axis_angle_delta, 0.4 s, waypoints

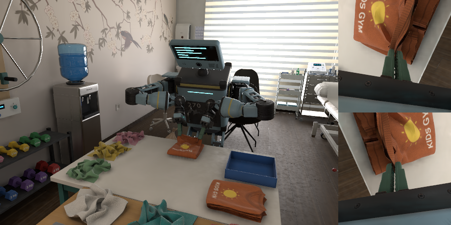R 397 -59 868, 49 20 -85, 87 -6 49, 5. L 399 70 866, 49 -18 -85, -87 -5 -49, 4. Base. Camera 1737 369 1420, -90 -34 -28, -36 93 2

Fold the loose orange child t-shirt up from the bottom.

right position: -0.4 0.0 -2.6; rotation: 0.22 -0.96 -0.16 1.9; gripper: 0.0
left position: -0.3 0.0 -2.7; rotation: -0.19 -0.97 0.14 2.3; gripper: 0.0
